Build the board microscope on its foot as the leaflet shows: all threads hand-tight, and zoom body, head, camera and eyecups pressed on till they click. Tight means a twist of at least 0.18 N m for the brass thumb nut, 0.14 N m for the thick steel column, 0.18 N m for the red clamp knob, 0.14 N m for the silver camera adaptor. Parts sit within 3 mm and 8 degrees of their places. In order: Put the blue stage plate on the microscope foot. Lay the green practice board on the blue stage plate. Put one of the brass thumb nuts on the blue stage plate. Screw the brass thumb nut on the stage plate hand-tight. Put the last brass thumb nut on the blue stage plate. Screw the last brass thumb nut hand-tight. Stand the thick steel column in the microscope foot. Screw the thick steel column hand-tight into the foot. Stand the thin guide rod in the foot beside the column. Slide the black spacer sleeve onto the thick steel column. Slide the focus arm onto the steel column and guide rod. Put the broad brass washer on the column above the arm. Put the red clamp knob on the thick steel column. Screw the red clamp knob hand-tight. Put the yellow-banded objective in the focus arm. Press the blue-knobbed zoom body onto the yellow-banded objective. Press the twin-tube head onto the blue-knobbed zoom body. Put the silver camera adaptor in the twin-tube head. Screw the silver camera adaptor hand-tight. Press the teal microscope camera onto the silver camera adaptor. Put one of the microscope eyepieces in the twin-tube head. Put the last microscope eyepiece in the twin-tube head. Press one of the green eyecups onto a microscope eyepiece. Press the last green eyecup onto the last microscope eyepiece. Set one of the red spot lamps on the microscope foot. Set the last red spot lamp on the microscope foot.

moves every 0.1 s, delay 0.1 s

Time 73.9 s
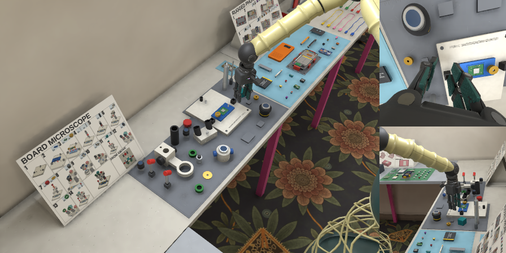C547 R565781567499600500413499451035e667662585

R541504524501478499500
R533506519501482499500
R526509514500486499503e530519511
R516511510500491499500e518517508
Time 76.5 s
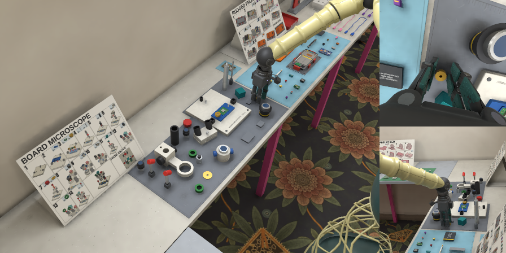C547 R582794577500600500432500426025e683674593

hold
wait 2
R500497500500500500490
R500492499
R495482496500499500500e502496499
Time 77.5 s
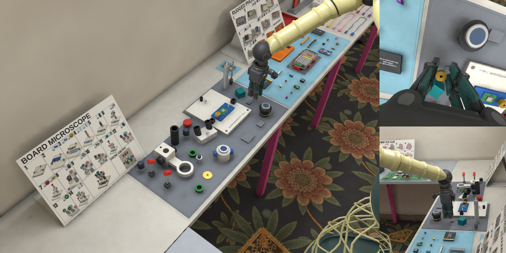C547 R571783571500600500437500422025e674666589

R455484474500491500500e455487484
R460487478500492501500e461491485
R465491482500494501500
R471497485500495501500
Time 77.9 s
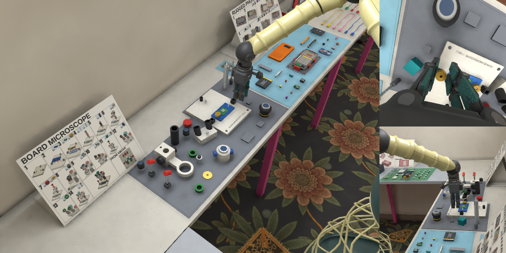C547 R554778562501600500447500415025e656662582

R478502488500495501500
R488508493
R495510497
R499509499
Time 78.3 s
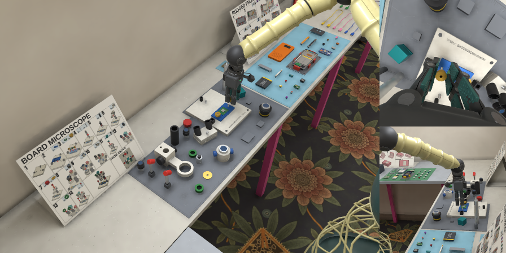C547 R547781558500600500450500413025e648662579

R500505500
hold
hold
hold
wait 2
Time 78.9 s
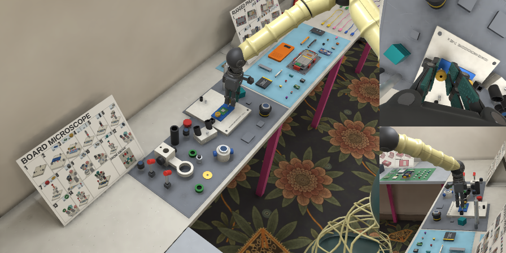C547 R547782558500600500450500413025e648663579

R500499499
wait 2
R500501499
R500503499
R500505500
R500505500
R500505499
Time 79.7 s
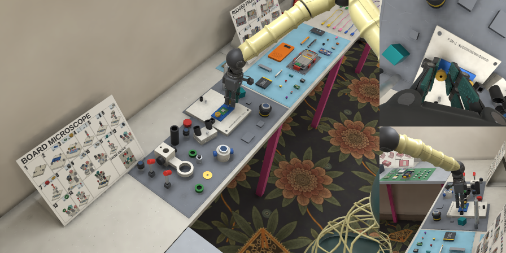C547 R547784558500600500450500413025e647663579

R500505499
R500505499
R500505499
R500504500
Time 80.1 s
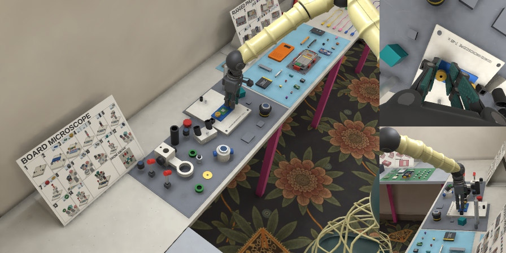C547 R547786558500600500450500413025e646664579

hold
R500499499
hold
hold
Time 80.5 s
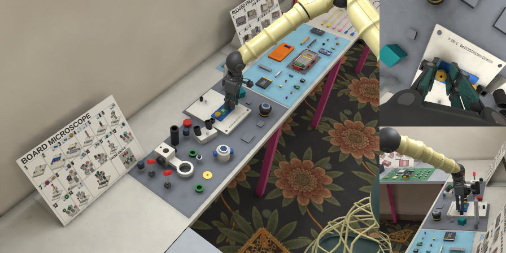C547 R547787558500600500450500413025e646664579

hold
hold
hold
R499499497500522500500
R497499495500544500500
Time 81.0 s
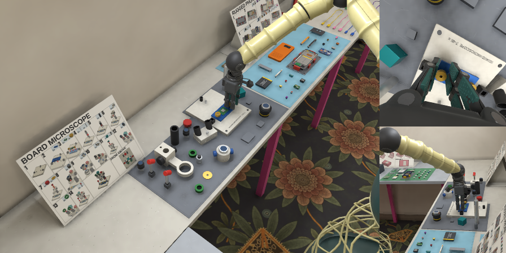C547 R546787558500600500440500420025e645663578

R495499495500553500500e487485487
R495499496500553500500
R494499497499553500500
R494500499500554500500
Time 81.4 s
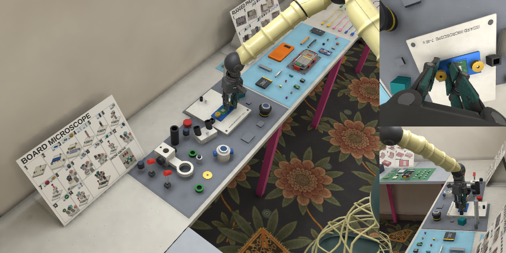C547 R544787557499600499401499487025e638656571

R494500500500556499500e482483479
R494500501500557499500e482484478
R495500503500558499500e481483476
R496500504501559499500e480483474
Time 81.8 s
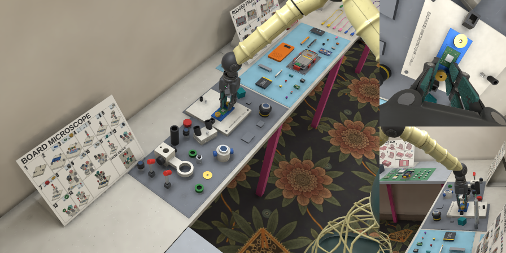C547 R542787558499600499425500567025e631649562

R497500505501559499500
R498500505501558499500
R500500506501558499500
R501500506500558499500
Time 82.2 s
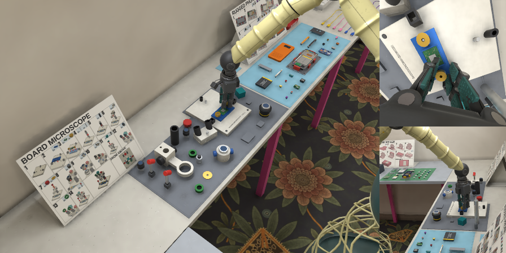C547 R540787560499600499505501600025e622642550

R503500505500558499500e482488471
R504499505501558499500e481489470
R504499503501545499500
R502499501501522499500
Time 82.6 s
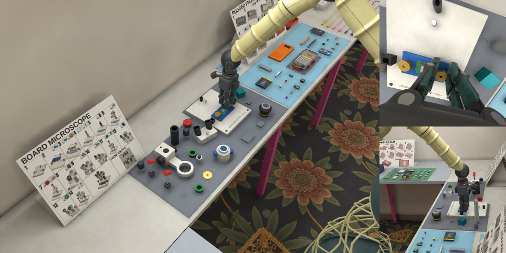C547 R541787563498600499575502566025e616637539

hold
hold
R500499499500499499514
R500499499500496499505
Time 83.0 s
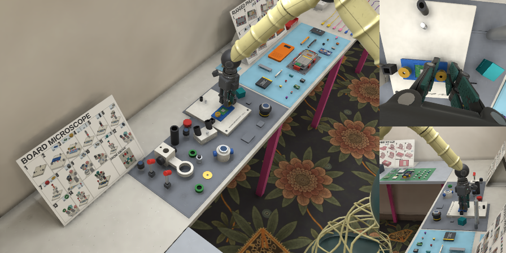C547 R542787563499600500578501562025e615637538

R499499497500476500500
R497500495500455500500
R497500495500445500500
R498500494500443501500
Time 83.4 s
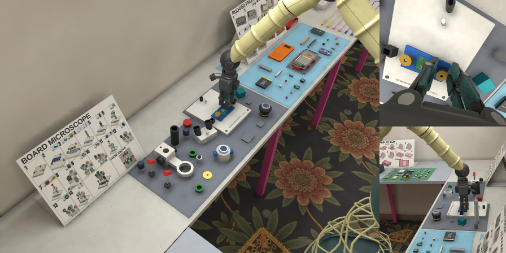C547 R541787561500600500533500594030e619640546

R499499493500443501500e520514530
R501499493500443500500e520515529
R503500493500443500500e519516528
R504500493500443501500e520516527
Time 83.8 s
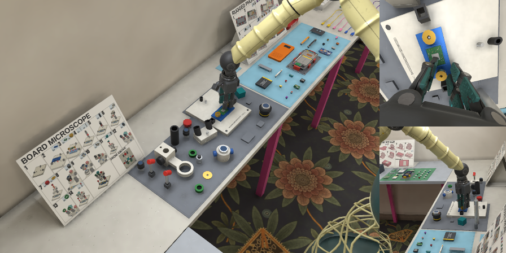C547 R541787558500600500449500586030e628646558

R505499495500443501500e520517526
R505499496500444501500e519518524
R506500497500443500500e518518523
R507500499500443500500e518519522
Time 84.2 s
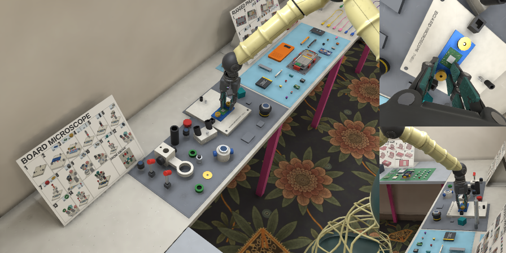C547 R543787557500600500402500517030e636654569

R506499500500444500500e518518520
R506499501500445500500
R506500502500447500500
R505500503500449501500
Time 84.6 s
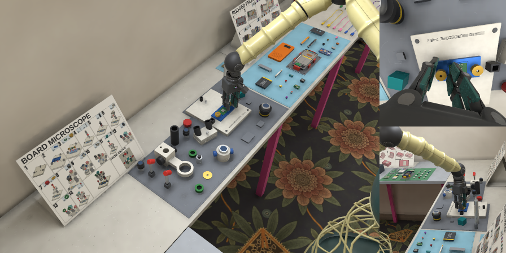C547 R546787557500600500420500439030e643661576

R503500502500463501500e511513511
R501499501500485500488
R499499498500512500500
R497499496500536500500
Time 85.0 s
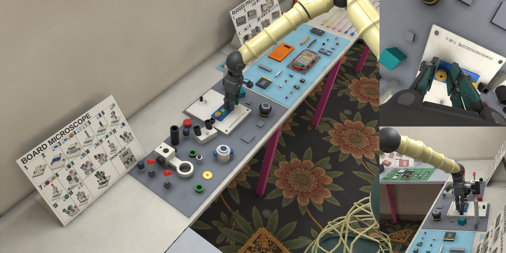C547 R546787558499600500438500422024e645663578

R496499495500550499500e487486487
R494499496500554499500
R494499498500555500491
R494499499500556500500
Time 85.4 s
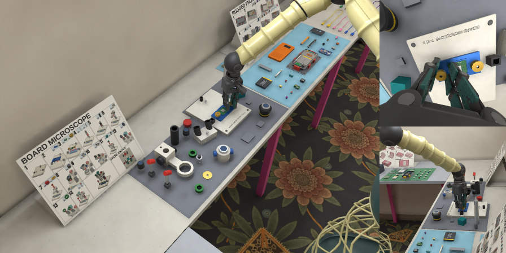C547 R544787557500600500401500488024e639656572

R494499500500557500500e484483481
R494499502500557500500e483484480
R495500503500557499500e481483477
R496500504501557499500e480483474
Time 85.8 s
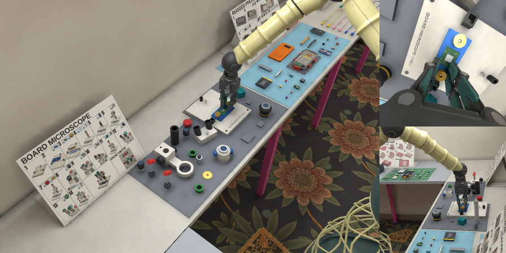C547 R541787558499600499426500568024e631649563

R497500505501557499500
R498499506500557499500
R500499506501557499500
R501499506501557499500
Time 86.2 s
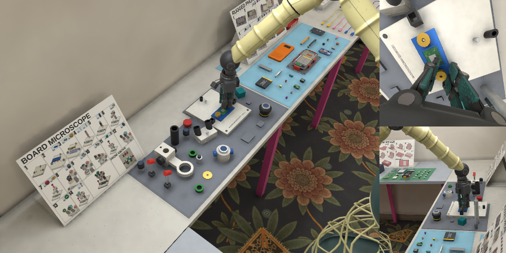C547 R540787560499600499503501600024e623642551

R502499505501557499500e481487471
R504499505501557498500
R504499503500546499500
R502499501501523499500
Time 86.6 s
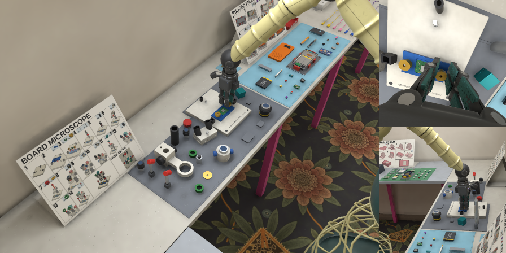C547 R541787563499600499574502567024e617638541

R501499500501506499500
hold
hold
R500499499500500499514
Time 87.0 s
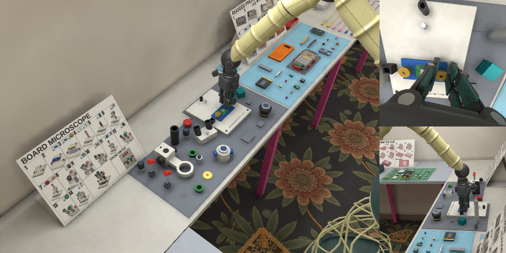C547 R542787563499600500578501563024e616637539

R500499499500496500506
R498499497500476500500
R497500495500455500500
R497500495500445500500
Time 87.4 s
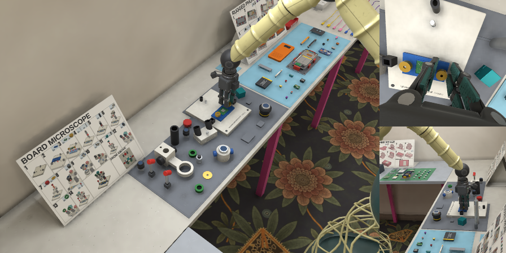C547 R541786562500600500552500586030e618639543

R498500494500443500500e519513530
R500499493500443501500e520515531
R502500493500442501500e520515529
R503500493500443501500e519516527
